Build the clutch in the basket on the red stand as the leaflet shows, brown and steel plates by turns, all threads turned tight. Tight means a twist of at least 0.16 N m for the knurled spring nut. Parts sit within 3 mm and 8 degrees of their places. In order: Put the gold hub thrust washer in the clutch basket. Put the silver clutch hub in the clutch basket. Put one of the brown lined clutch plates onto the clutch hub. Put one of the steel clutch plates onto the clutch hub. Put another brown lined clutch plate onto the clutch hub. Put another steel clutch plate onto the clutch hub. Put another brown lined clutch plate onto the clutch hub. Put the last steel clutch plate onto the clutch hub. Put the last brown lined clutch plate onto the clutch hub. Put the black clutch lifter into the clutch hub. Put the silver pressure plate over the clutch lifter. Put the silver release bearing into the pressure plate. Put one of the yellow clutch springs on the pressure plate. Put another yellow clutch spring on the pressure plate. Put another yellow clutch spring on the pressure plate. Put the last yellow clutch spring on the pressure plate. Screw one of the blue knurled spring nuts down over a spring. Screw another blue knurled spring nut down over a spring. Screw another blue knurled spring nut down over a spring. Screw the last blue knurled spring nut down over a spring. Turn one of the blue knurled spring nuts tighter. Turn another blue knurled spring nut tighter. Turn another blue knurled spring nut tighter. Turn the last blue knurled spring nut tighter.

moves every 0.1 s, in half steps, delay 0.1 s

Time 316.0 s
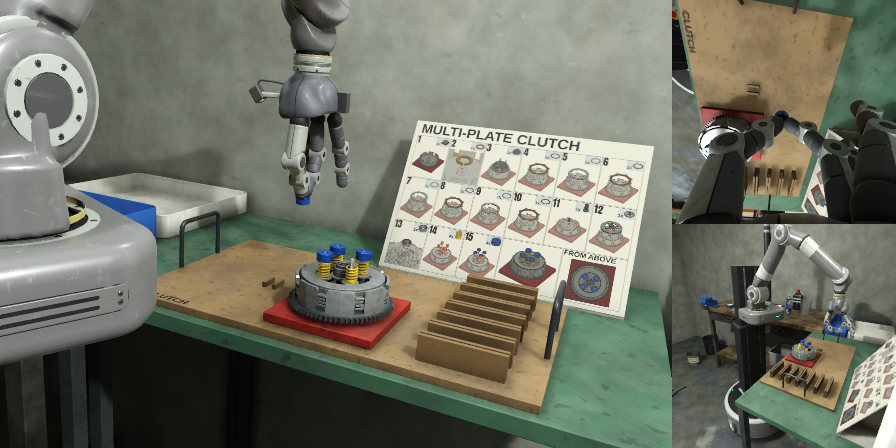C515 R493547493500600501526499596000t500487676i530595676m500510678r470596676e459425416

R527500427498414498500
R527500429498416498500
R528500431498418500500
R528500431498418500500
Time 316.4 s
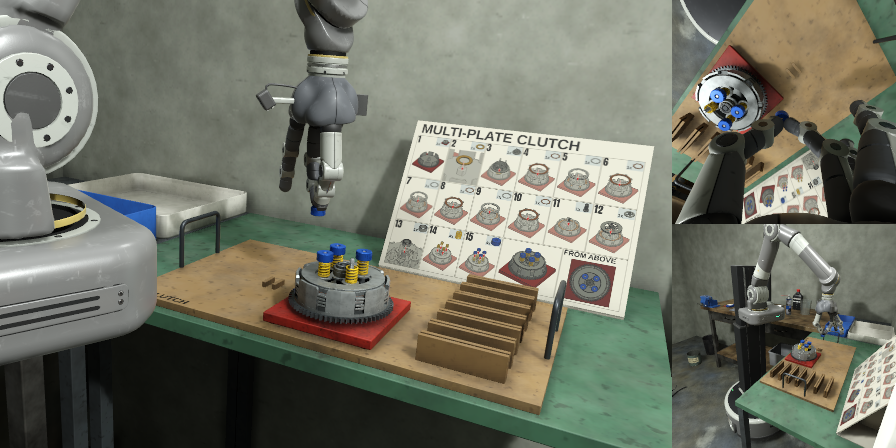C515 R499547477501600501461500592000t500487676i530595676m500510678r470595676e461421406

R528500431498418500500
R526500431500418500500
R526500433500420500500
R526502433498420500500
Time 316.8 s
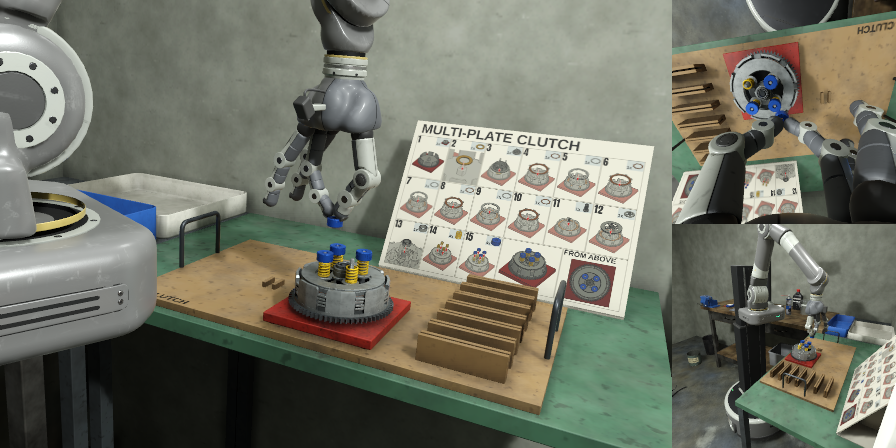C515 R506547460500600501411500545000t500487676i530595676m500510678r470595676e460418395

R526506435498422500500
R520514448500440500500
R513520468500462500500
R506516485498480498500
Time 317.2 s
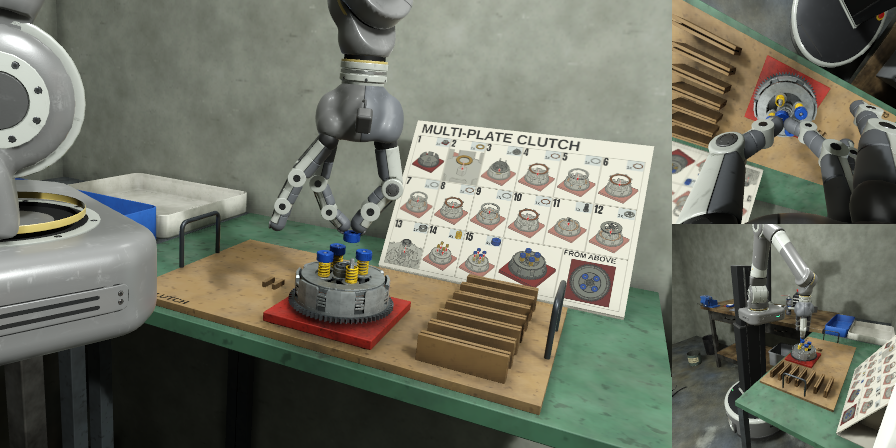C515 R511548448500600500400500499000t500487676i530595676m500510678r470595676e460417390

hold
R498500500500500500500
hold
hold
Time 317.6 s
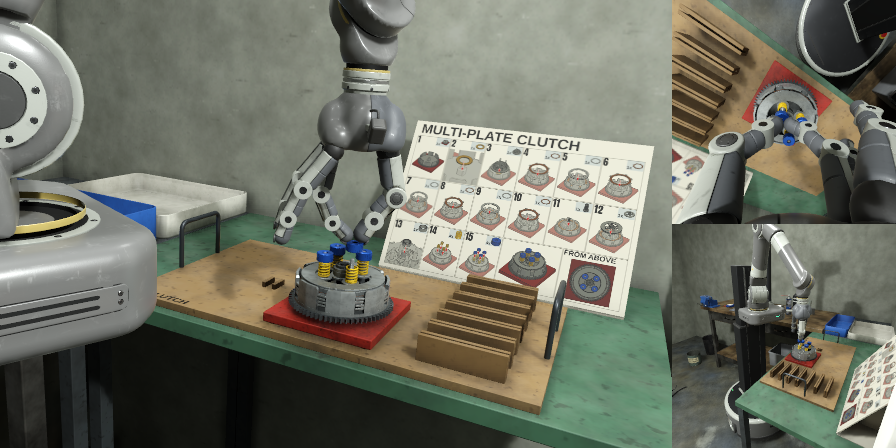C515 R511550447500600500400500490000t500487676i530595676m500510678r470595676e461417390

R500500500500490500500
R500500500500478500500
R498502498500468500500
R498506498500466500500
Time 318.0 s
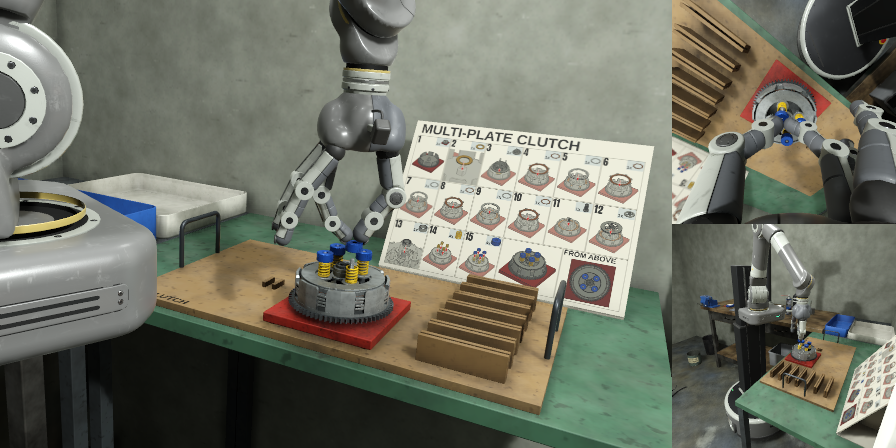C515 R511550446500600500402500479000t500487676i530595676m500510678r470595676e462417390

R498514500500476500500
R498520500500490500500e506504511
R500520500
R500516500
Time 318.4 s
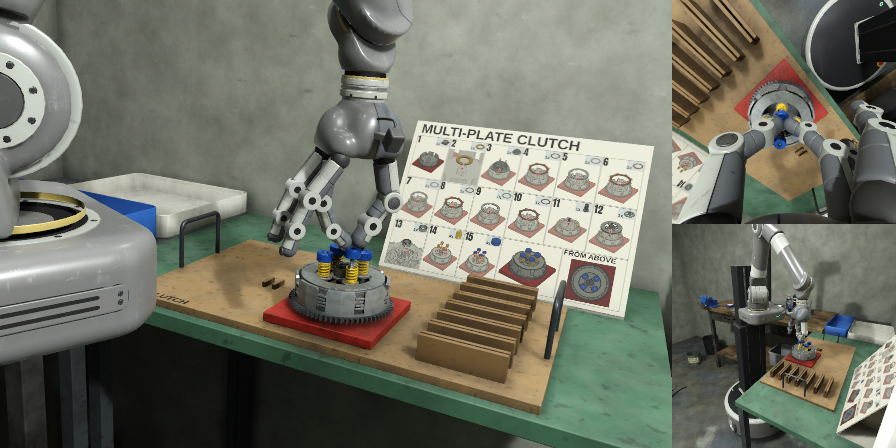C515 R511553446500600500406500465000t500487676i530595676m500510678r470595676e463418391

hold
hold
R498502500
hold
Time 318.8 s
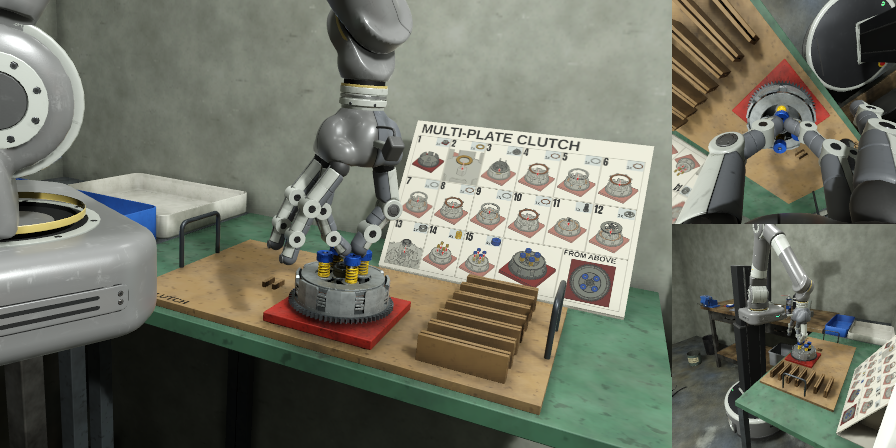C515 R511555446500600500406500465000t500487676i530595676m500510678r470595676e464418392

R498502500500508500500
R498502502500544500500
R498502502500582500500
R498502502500600500500
R501502504500604502500
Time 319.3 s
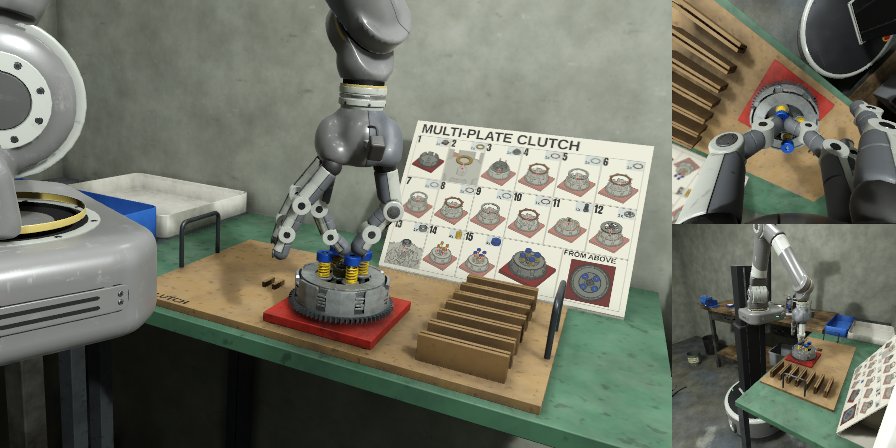C515 R511555447501600500400501496000t500487676i530595676m500510678r470595676e463418393

R501502504500604502500
R500502502500602500500
R500502502500602500500
R500502502500604502500
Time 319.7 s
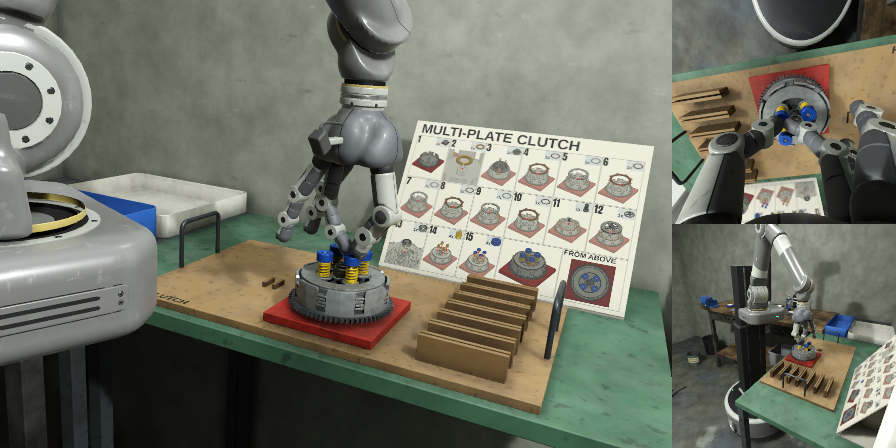C515 R511555447501600500426501567000t500487676i530595676m500510678r470595676e461418395

R500502502500604502500
R500502502500604500500
R500502502500604500500
R500502500502604500500
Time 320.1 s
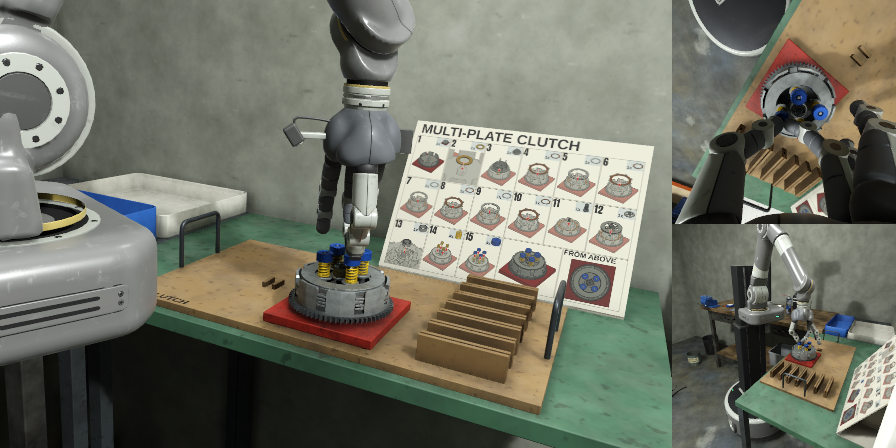C515 R512555447500600499505501600000t500487676i530595676m500510678r470595676e460419398

R500502500502604500500
R500502500500604500500
R500502500500604502500
R500502500502602500500
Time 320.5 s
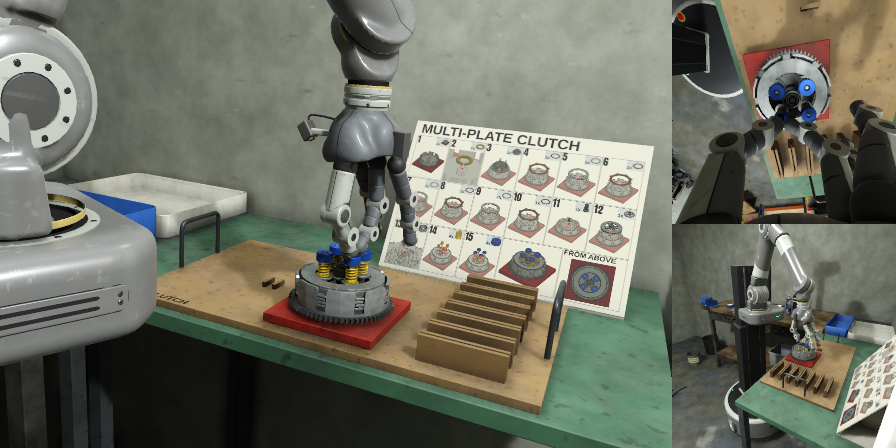C515 R513555447501600499567500574000t500487676i530595676m500510678r470595676e459419399

R500502500502602500500
R498502500502604500500
R498502500500604500500
R498502500500604500500
